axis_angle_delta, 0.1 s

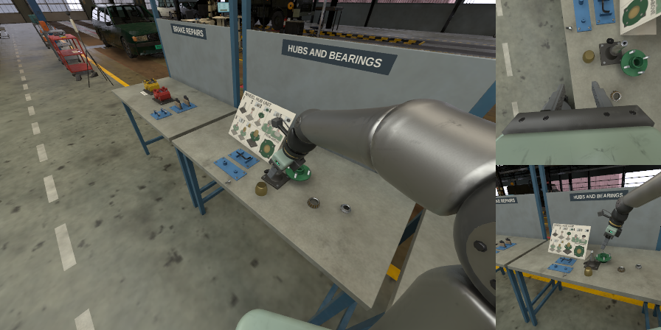R 472 179 279, 27 29 -92, 82 -57 7, 52. Camera 14 170 698, 73 17 -66, 23 -97 0

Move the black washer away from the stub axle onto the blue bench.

position: 4.9 1.6 -1.4; rotation: -0.55 0.15 -0.82 4.6
